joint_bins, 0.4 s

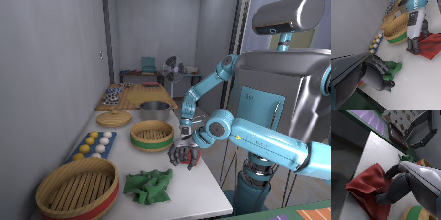R joints 34 41 -54 114 40 -61 8, 414 -119 797, -3 -3 -100, 66 75 -4, 62, tips 15 10 124, 21 85 125, 4 90 125. L joints 62 25 -61 91 61 -64 -5, 526 39 892, 0 0 -100, -51 86 0, 33, tips 15 -23 124, 21 -71 125, 4 -71 126. Torso joints 305. Base. Camera 793 428 1274, -41 -84 -36, -90 42 3

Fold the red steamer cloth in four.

124 133 129 132 127 133 128 168 128 126 128 129 130 128 128 125 128 128 128 128 128 128 128 128 89 128 128 128 128 128 128 128 128 128 128 128 128 128
